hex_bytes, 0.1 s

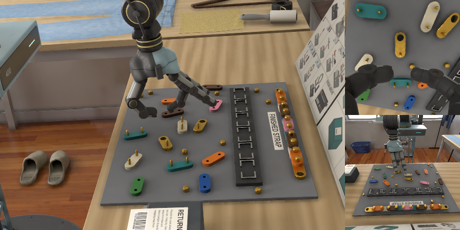R -79 641 1231, 7 100 2, 97 -7 25, 25, tips 0 -26 158, 30 122 160, 0 23 160, -30 122 160. Camera 1512, -4 47 88, 100 9 0

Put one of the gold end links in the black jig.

8178048818047FA866D44800800800800800800800800800800800800
